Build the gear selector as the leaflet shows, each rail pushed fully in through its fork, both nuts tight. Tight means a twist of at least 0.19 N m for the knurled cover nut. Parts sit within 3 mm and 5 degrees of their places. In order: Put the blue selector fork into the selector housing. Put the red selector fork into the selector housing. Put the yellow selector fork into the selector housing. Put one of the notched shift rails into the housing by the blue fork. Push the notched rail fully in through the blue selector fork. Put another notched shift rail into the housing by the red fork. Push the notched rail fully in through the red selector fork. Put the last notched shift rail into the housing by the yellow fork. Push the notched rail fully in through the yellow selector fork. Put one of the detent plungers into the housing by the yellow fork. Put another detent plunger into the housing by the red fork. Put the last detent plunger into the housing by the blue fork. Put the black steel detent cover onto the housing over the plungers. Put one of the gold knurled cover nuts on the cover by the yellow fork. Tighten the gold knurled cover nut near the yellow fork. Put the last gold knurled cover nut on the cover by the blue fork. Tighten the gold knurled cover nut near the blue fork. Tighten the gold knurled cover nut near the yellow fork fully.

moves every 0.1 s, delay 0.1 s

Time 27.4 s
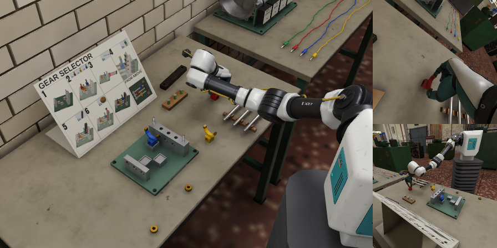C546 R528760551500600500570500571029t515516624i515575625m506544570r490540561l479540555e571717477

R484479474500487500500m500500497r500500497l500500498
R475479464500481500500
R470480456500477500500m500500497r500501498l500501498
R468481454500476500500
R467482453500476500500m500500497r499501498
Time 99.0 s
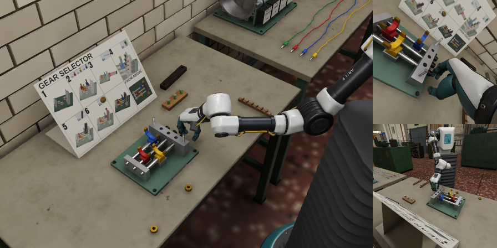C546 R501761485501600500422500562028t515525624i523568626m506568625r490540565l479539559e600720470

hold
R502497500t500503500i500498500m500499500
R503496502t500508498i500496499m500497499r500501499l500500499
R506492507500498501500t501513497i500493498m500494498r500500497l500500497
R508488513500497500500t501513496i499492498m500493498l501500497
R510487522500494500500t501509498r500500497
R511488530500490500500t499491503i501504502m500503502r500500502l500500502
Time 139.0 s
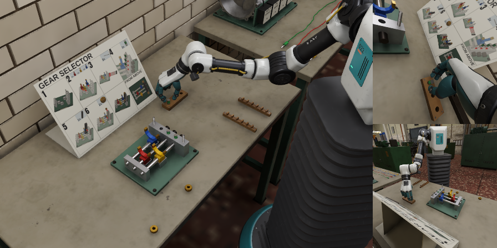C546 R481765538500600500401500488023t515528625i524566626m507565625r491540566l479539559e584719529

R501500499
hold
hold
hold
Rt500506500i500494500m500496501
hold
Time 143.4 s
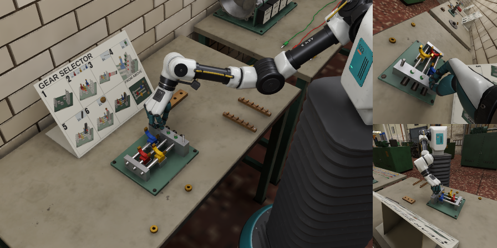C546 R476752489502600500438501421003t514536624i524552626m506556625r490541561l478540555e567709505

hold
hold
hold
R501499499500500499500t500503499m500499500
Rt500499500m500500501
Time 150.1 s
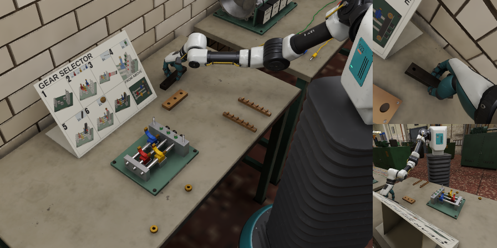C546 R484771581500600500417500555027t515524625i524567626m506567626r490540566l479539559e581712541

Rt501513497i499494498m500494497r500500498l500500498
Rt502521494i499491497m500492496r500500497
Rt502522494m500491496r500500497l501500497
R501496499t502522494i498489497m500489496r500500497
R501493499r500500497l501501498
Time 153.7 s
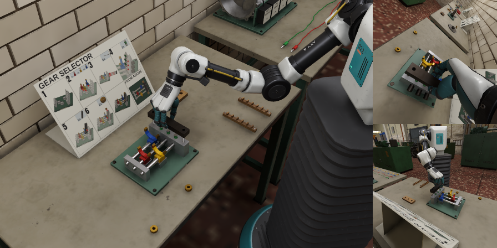C546 R482742484500600501438501422025t515526624i523566626m507566626r490542556l478542551e572713501

R501509499
R502511500
R501511499
R501511499
R501509499
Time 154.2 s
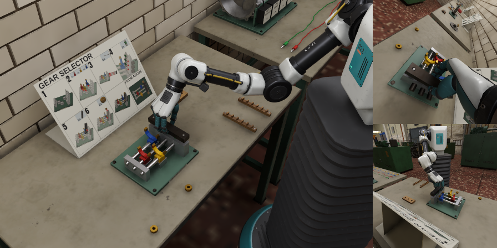C546 R482749484500600501438501422025t515526624i523566626m507566626r490542556l478542551e573714501

R502505499
R501502499
hold
hold
hold
hold
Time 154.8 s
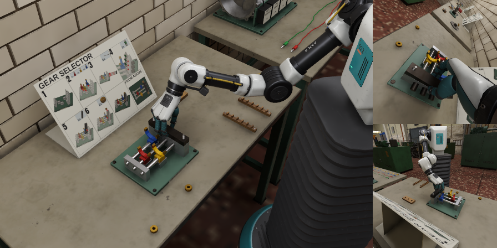C546 R482752484500600501438500422025t515525625i524566626m506566626r490542556l478542551e573714501

R501499499t501516496i500492498m499492497
Rt500506499i500497499m500497499
Rt500499500i500501500m500501500
Rt500497500i499503500m500503500
Rt500495500i499505500m500505500
Rt500493500i500508500m500510500r500500503l501498503
Rt500496500i500506500m500510500r500499503l501497504
R501498499m500510500r500498507l500499504
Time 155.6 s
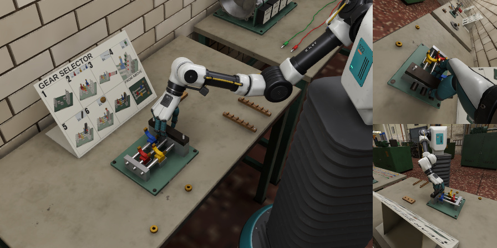C546 R483752484500600501438501422039t515518625i523574626m507570625r490542558l478540553e573714502

Rt500501500m499510500r500500504l501498504
Rr500500503
Ri500499500m500509501r500500502l501499503
R500497497m500510502r500500502
R500494497r500500502
R500488497r500500502l500500501
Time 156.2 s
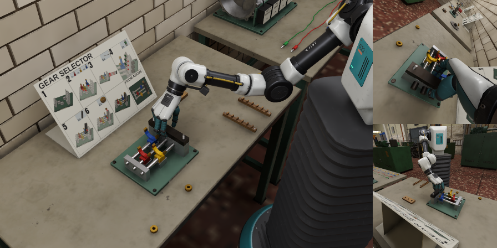C546 R483751484500600501438501422039t515519625i523574626m506573625r490541564l479539558e573714502

R500482497m500509501l500500501
R500478497m500506501r500499501
R501476499499500500500m500496500
R502479500m500493500
R502485501
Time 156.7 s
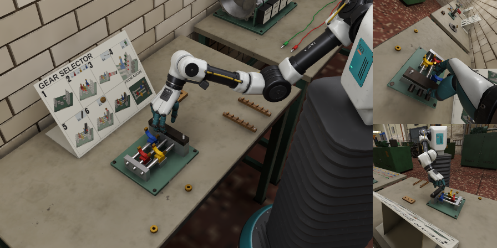C546 R482742484500600500438500422042t515519625i523574626m506580626r490540566l479539559e572713502

R501491499m500496500
hold
hold
hold
hold
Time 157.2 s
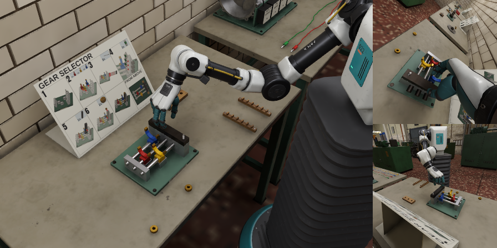C546 R482740484500600500438500422040t515519625i523574626m506574626r490540566l479539559e571712501

B502503505
B509513517
B517527534
B523538549
B527544556
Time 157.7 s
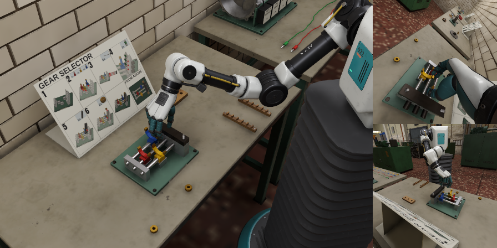C546 R477739459500600499445499416040t515519625i523574626m506574626r490540566l479539559e563712483

B527544556
B524540550
B517529537
B509514519
R504497508
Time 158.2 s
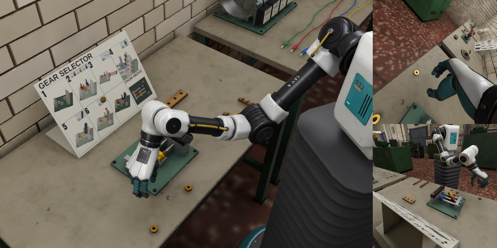C546 R471740413500600501459501409040t515519625i523574626m506574626r490540566l479539559e553713454

hold
hold
hold
hold
hold
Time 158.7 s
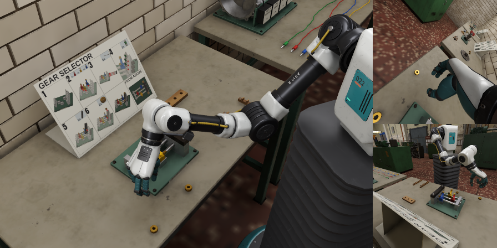C546 R471740415500600500459500409040t515519625i523574626m506574626r490540566l479539559e553712454

hold
hold
hold
hold
R502505494t500501500
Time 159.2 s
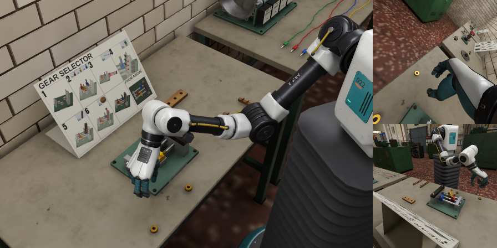C546 R471740415500600500459500409040t515519625i523574626m506574626r490540566l479539559e553712454

R503512488
R504525480
R505534474
R506540471501499500500
R506538471
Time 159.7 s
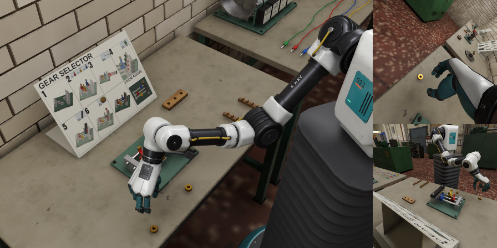C546 R473754405501600500460501408039t515520625i523574626m506574626r490540566l479539559e556712448

R505529477500499501500
R504519485
R502508493
hold
hold
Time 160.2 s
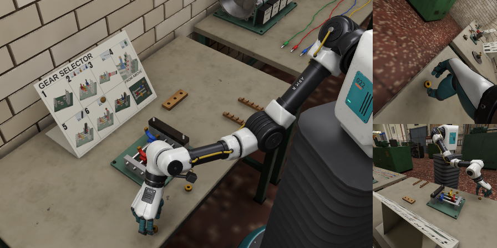C546 R474763399500600500461500408039t515520625i523574626m506574626r490540566l479539559e556711444

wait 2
R501500499
R501503500
R501508500
R501512501
R501512500
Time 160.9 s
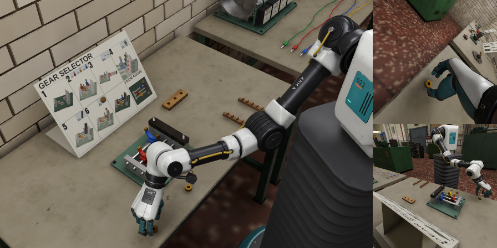C546 R474766399500600500461500408039t515520625i523574626m506574626r490540566l479539559e556711445

R501510500
R501507500
R501503500
R502500499
R502499499
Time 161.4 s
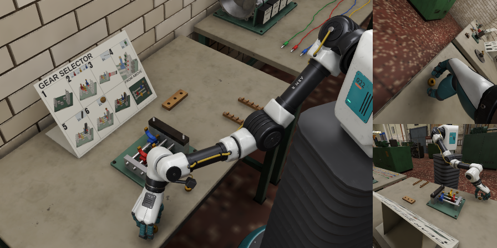C546 R474771399500600500461500408039t515520625i523574626m506574626r490540566l479539559e555711445

hold
hold
Rt500505500i500494500m500494500
hold
Rt500506500i500494500m500494500
Rt500505500i500494500m500494500
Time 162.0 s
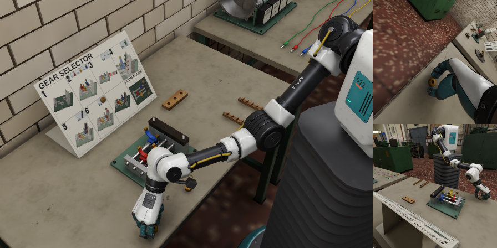C546 R474771399500600500461500408029t515524625i523569626m506569626r490540566l479539559e556711445

Rt500505500i500494500m500494500
Rt500505500i500494500m500494500
Rt500500499m500494499
Rt500504499i500497499m500497499
Rt501510497i500496498m500496498r500500498l500501499
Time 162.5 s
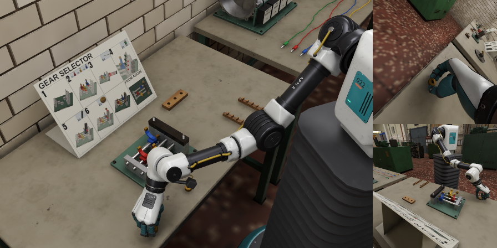C546 R474771399500600500461500408020t515527625i524562626m506562626r490540566l479539559e556711445

Rt501517496i499494498m500495497r500500497l501500497
R501497500t501517495m500494497r500500497l501501497
R501494500i499493498m500493497r500500497
R503489504500499500500i499492497r500500497l501500498
R506484512500496500500t501514496r500500497l500500498
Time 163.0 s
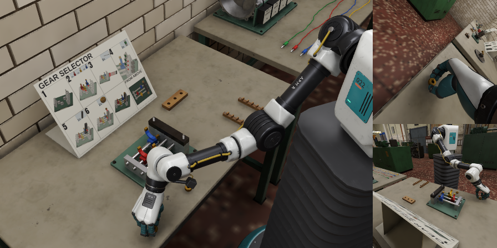C546 R474770399500600500461500408017t515530624i524563626m506562626r490540562l479540556e556711445

R508480523500493500500r500500497l500500498
R512479535500490500500
R514478543500487500500r500501497l500501498
R516479547500485500500
R516479547500485500500
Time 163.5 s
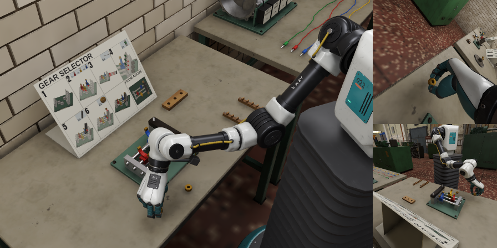C546 R478760415499600500476500403018t515530624i524562625m506562626r490540558l478540553e559718458

R516479548500485499500t502514496r500501499l500501498
R516478548500485499500
R516478548500485499500
R517478549500485499500r500501499
R516478549500485499500
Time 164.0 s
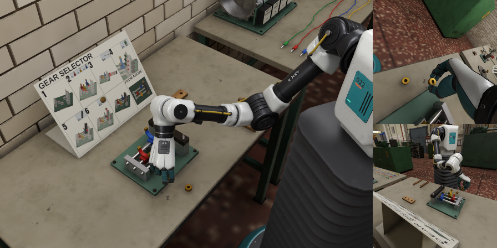C546 R486750439499600500502500400018t515530624i524562625m506562626r490542557l478541551e558719481

R516478549500484499500
R516478548500484499500
R516481547500485499500
R515487543500487499500
R512494535500490499500
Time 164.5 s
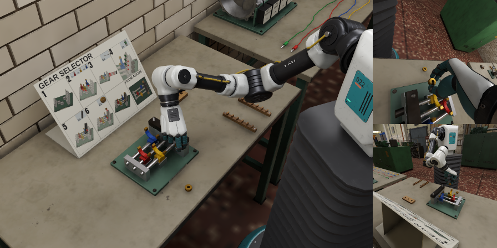C546 R493741464500600500528500404018t515530624i524562625m506562626r490542556l478542551e558712506

R508499524500493500500
R505501513500496500500
hold
hold
hold
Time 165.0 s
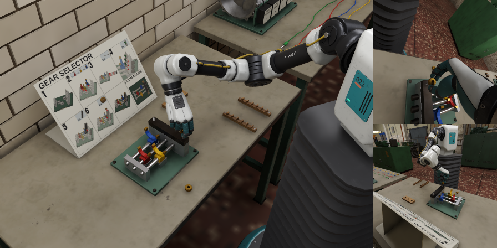C546 R496741473500600500537500407018t515530624i524562625m506562626r490542556l478542551e559709513

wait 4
R501499499
hold
Rt503515496i498492498r499501500
hold
hold
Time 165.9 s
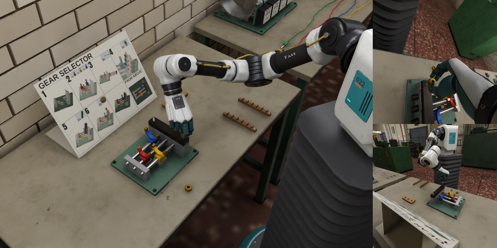C546 R496741473500600500537500407018t516530624i524563625m506562626r490543556l478542551e559709512

R500500500
R500501500
R500503500
R501505500
R501507500500503500500
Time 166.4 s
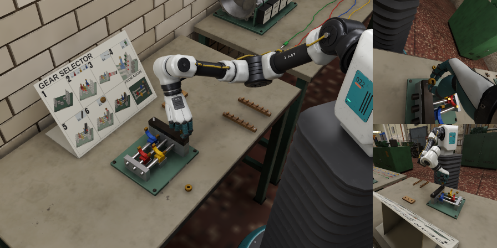C546 R496743473500600500537500407018t517530624i524563626m506562626r490543556l478542551e559710512

R501507500500508500500t500514496
R501505500500516500500
R501503500500524500500
R501500500500531500500
R501500500500534500500
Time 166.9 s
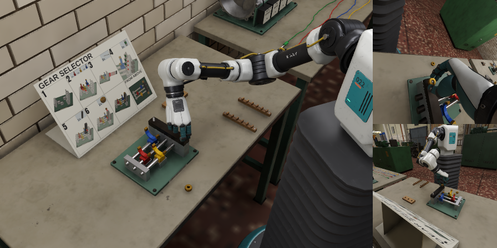C546 R496746473500600500511500401018t516530624i524563626m506562626r490543556l478542551e566709520

R501500499500535500500
R500500499501535500500
R500500499501536500500
R500500500500536501500
R501500500500535501500
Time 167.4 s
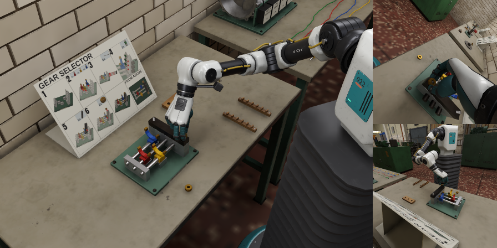C546 R496746474501600500451500413018t515530624i524562626m506562625r490543556l478542551e578708529

R500500500501535500500
R500500499501534500500
R500500499501532500500
R500500500501524500500
R500499500501516500500
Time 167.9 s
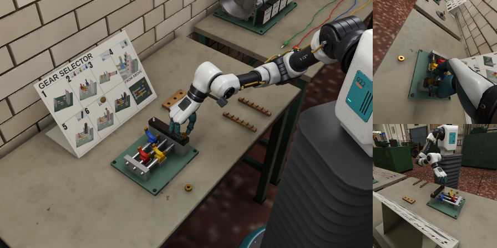C546 R496746474500600499411500454018t515530624i524562626m506562625r490543556l478542551e587719519

R500499500501508500500
hold
hold
R500500499t502511497i499494498m500495498
Rt500504499i500498499m500498499
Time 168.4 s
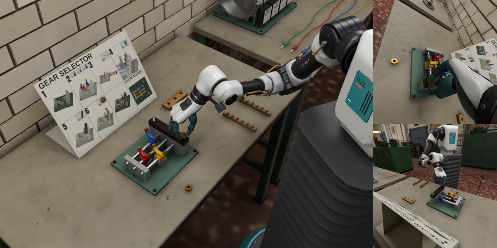C546 R496746474500600499407500463018t516529624i524562626m506562625r490543556l478542551e588721516

Rt500499500i500501500m500501500
Rt500497500i500503500m500503500
Rt500495500i500505500m500505500
Rt500495500i500507500m500507500r500498503l500499503
Rt500498500i500504500m500505500r501497504
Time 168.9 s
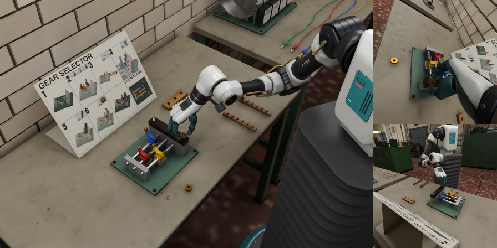C546 R496746474500600500407500463029t516524624i524568625m507567626r490542557l478541551e588721516

Rm500502500r500500505l501498506
R501498498r500500503l501499503
R502499491r500500502
R503501485t499500500r500500502l500500502
R505501482r500500502
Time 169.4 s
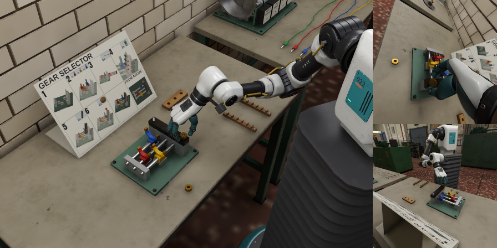C546 R496747471500600500407500463031t515524624i524570625m507570626r490541562l478539556e588724511

R507500485r500500502
R514499496r500500502l500500502
R518499507
R510498513r500499501l501500501
R499498513r500499501
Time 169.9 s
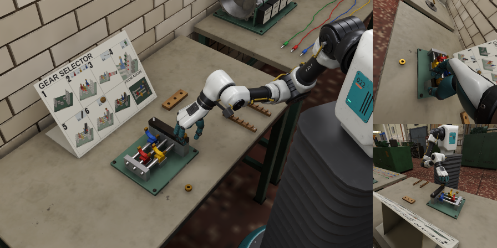C546 R502747470500600499407499463033t515524624i524570625m508574627r490541565l478539559e593724513

R492499517m498495498
R491500522m497491498
R495500523m497487497
R498500520i498495499m499488497
R492500510i497490499m500496499
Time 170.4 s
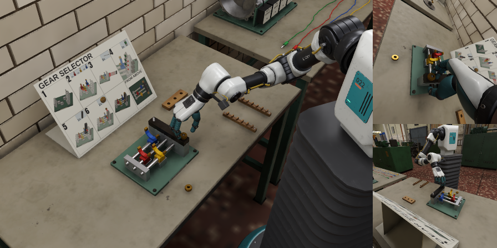C546 R498747479500600500407500463034t515524624i525579626m506566624r490540566l479539559e590713528

R483500499i498487498m501502500
R480498486i499492499m501504501
R484498480i500499500
R494499479i501503501
R503499483
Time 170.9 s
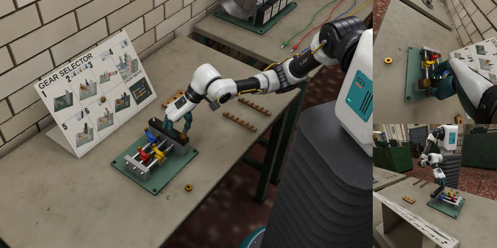C546 R491747475500600500407500463032t511521624i523567625m507569625r490540566l479539559e584721514

R507499483t505504500
R507499482t509506500
R512499483t511509500
R517498487t510512499
R522499499t503506499
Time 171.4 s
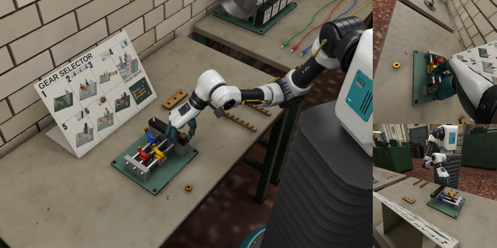C546 R497747467500600500407500463029t518525624i524569626m507569625r490540566l479539559e588726504

R522499509t498500500
R512499514t496497500
R499499513
R491500517
R490500522m497492498
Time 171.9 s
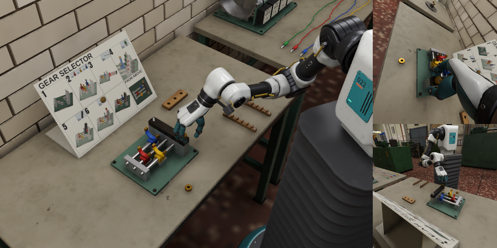C546 R500746472499600499407499462034t515524624i524569626m509578627r490540566l479539559e591721517

R495500523m497488498
R498500520i498496499m498488497
R492501511i497490498m500496499
R483500499i497487498m500502500
R480498486m501504501
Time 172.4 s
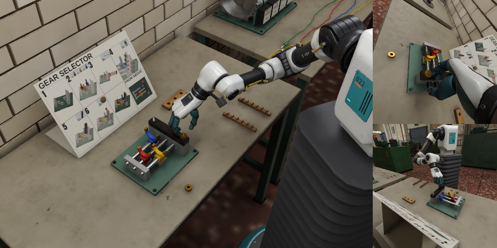C546 R495747480500600500407500463028t515524624i523568625m506566624r490540566l479539559e587715525

R484498479i501500500
R495499480i501503501
R504499483
R507498484t505503500
R506498482t509505501
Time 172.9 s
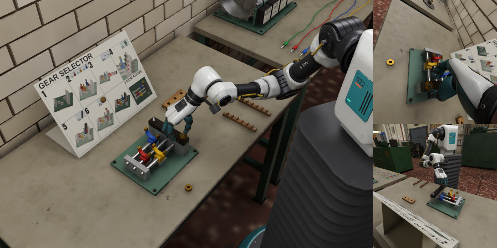C546 R493747472500600500407500463037t507518624i524569626m507569625r490540566l479539559e585723510

R511498483t511509500
R518499487t509512500
R523500499t502506499
R522499509t498500500
R511499513t497497500
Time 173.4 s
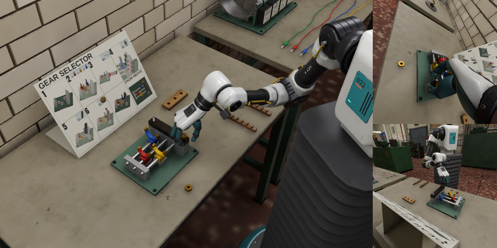C546 R501747469500600500407500463027t517527624i524569626m507570625r490540566l479539559e593725510

R498499513
R491500517m498495499
R491500522m498492498
R495500523m497488498
R498500520m499488497
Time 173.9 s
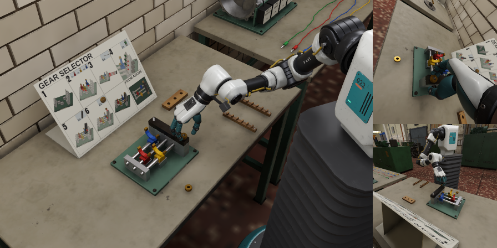C546 R498746477500600499407499462035t516524624i526578627m506570626r490540566l479539559e590715525

R492500511i498490499m499495499
R483500500i498487498m500502500
R480498486i499492498m501504501
R485498479i500500499
R495499479i501503501
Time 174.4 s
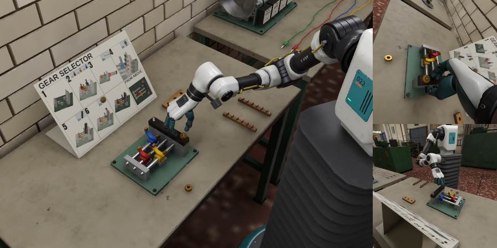C546 R492747476500600500407500463028t515524624i523566624m506569625r490540566l479539559e585720517

R503499483
R506499484t504504500
R506499482t508506500
R511499483t510509500
R518499487t510512499
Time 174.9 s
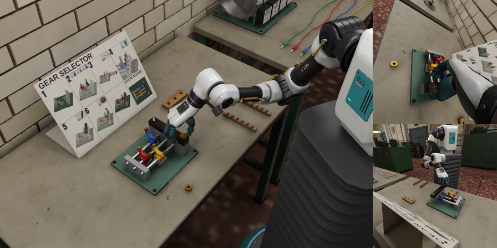C546 R495747469500600500407500463033t515521625i524569626m507569625r490540566l479539559e587726505

R523499499t504506499
R522499509t499500500
R511499514t497498500
R499499513t497497500
R491499517
